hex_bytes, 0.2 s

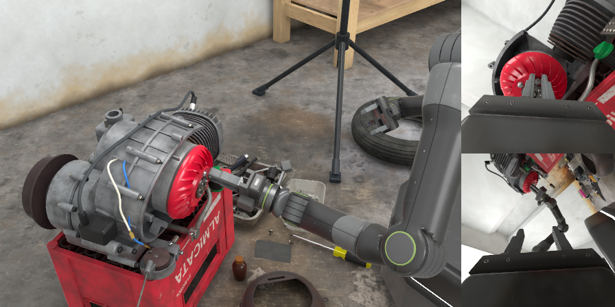R 391 802 1279, -63 -23 -74, 38 74 -56, 58. L -66 706 912, -90 -20 39, 0 90 44, 13. Camera 1117, -2 58 82, 100 4 0

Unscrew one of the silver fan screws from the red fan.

8008008008008008007858017E07FC7FF7F9420CA8
